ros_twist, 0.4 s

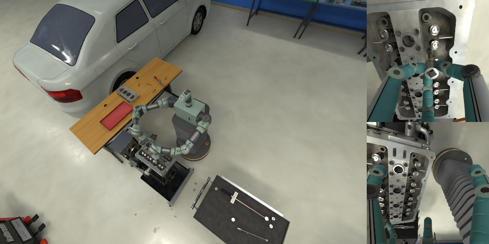R 504 -242 1031, -12 9 -99, -96 26 14, 142, tips 0 -82 146, 71 41 147, -71 41 147. L 608 -21 978, 17 3 -98, 89 43 17, 14, tips 0 22 146, 9 -6 145, -10 -6 144. Base. Camera 750 552 2515, -37 -34 -87, -56 82 -9

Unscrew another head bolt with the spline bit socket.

right_twist: {linear: {x: 0.000, y: 0.000, z: 0.000}, angular: {x: 0.00, y: 0.00, z: 0.00}}
right_gripper: {position: 0.142}
right_thumb: {thumb_x: 0.000, thumb_y: 0.000, thumb_z: 0.000}
right_index: {index_x: 0.000, index_y: 0.000, index_z: 0.000}
right_middle: {middle_x: 0.000, middle_y: 0.000, middle_z: 0.000}
left_twist: {linear: {x: -0.003, y: 0.001, z: 0.000}, angular: {x: -0.03, y: 0.01, z: 0.26}}
left_gripper: {position: 0.027}
left_thumb: {thumb_x: 0.000, thumb_y: 0.000, thumb_z: 0.000}
left_index: {index_x: 0.000, index_y: 0.000, index_z: 0.000}
left_middle: {middle_x: -0.002, middle_y: 0.000, middle_z: 0.002}
cmd_vel: {linear: {x: 0.000, y: 0.000}, angular: {z: 0.000}}
